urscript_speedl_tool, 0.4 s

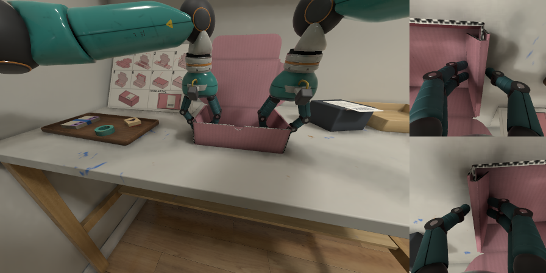R 194 156 328, 2 99 14, -98 -1 21, 30, tips 0 -23 145, 12 25 147, -12 24 147. L -11 158 374, 2 99 13, -98 -1 21, 30, tips 0 22 146, 12 -26 147, -12 -24 147. Base. Head 12 28. Camera 988, 0 47 88, 100 0 0

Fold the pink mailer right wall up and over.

speedl(in_tool([0.000, 0.000, 0.000, 0.00, 0.00, 0.00]), a=5) # right
rq_move(202) # right
set_thumb([0.000, 0.000, 0.000]) # right
set_index([0.000, -0.008, 0.000]) # right
set_middle([0.000, -0.006, 0.001]) # right
speedl(in_tool([0.000, 0.000, 0.000, 0.00, 0.00, 0.00]), a=5) # left
rq_move(203) # left
set_thumb([0.000, 0.000, 0.000]) # left
set_index([0.000, 0.009, -0.003]) # left
set_middle([0.000, 0.005, 0.001]) # left
set_base([0.000, 0.000, 0.000])
set_head([0.00, 0.00])
